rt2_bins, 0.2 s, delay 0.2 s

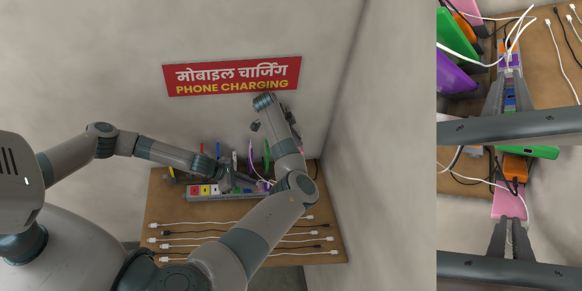R 821 -312 1041, 28 -45 -84, 90 44 7, 11. L 659 -193 910, 36 -67 -65, -90 -44 -5, 15. Base. Camera -13 -384 1962, 59 29 -76, 38 -92 -6

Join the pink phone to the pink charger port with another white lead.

0 128 128 128 128 128 128 255 128 128 128 128 128 128 255 128 128 128
